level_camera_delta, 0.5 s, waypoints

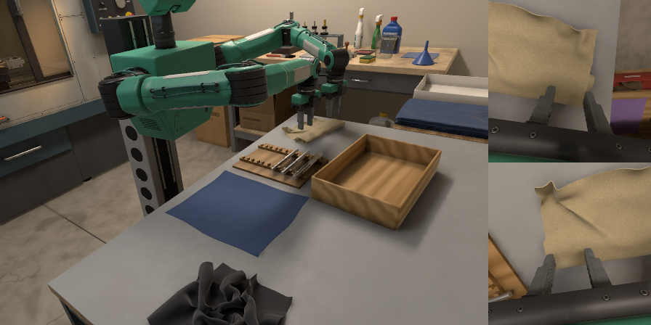R 202 455 1113, 0 100 -1, 76 1 65, 41. L 332 455 1226, 0 100 -1, 76 0 65, 40. Base. Camera 514, -3 48 88, 100 6 0

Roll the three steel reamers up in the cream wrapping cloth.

R498503503500500500500 L498502503500500500500 B500500500
